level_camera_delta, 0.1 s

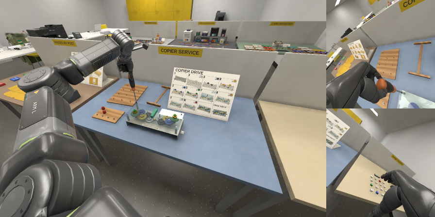R 566 368 -18, 24 91 35, 51 -42 75, 96, tips 15 -12 123, 21 106 124, 4 106 125, -13 107 122, -28 104 102. L -194 299 652, 1 100 0, 41 -1 -91, 12, tips 15 -26 124, 16 -61 125, 7 -45 62, -11 -43 56, -22 -42 51. Base. Head 37 38. Camera 591, -2 64 77, 100 2 0

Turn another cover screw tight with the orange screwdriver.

R500500500t500500500r500500500 L497502498499436501488t501490498i501509497m500500500r500500500l500500500 B500500500
